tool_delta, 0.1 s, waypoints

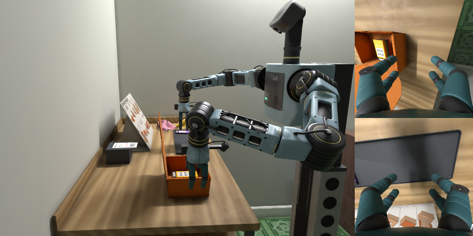R 35 371 1463, 0 100 0, -4 0 -100, 66, tips 19 -41 131, 19 42 131, -19 41 131, -19 -41 131. L 55 360 789, -3 93 38, 6 38 -92, 67, tips 19 41 131, 19 -42 131, -19 -42 131, -19 42 131. Base. Camera 490, 0 22 98, 100 1 0

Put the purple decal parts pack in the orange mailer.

R498377501501500499501i500500500m500500500r500499500 L500500500500500500501t500500500i500500500m500500500r500501500 B500500500
